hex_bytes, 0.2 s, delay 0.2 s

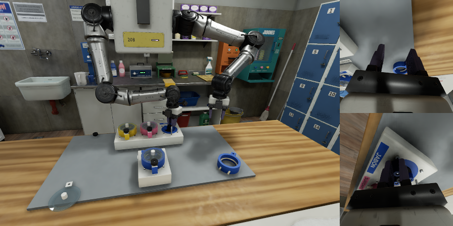R 21 418 770, 0 100 0, 82 0 -57, 15. L 251 353 745, 0 100 0, 97 0 -25, 50. Base. Camera 504, 1 42 91, 100 -2 0

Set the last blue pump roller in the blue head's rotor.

800800800800800800AF5800800800800800800781800800800
